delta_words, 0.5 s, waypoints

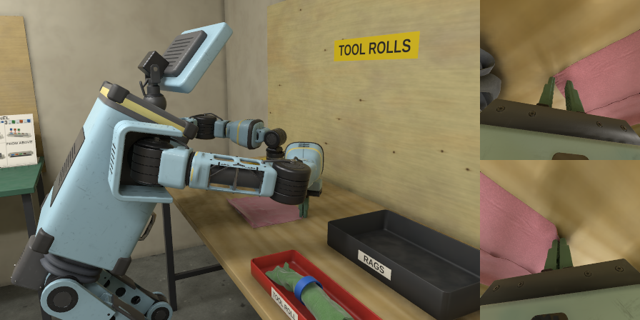R 202 488 1212, 0 100 2, 93 1 -37, 2. L 126 479 1445, -1 100 0, -39 0 -92, 21. Base. Camera 501, -1 24 97, 100 2 0

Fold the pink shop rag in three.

R down 4 near 1 tipaway 0 close 1 L right 3 down 2 near 2 tipaway 0 open 11 B499500500
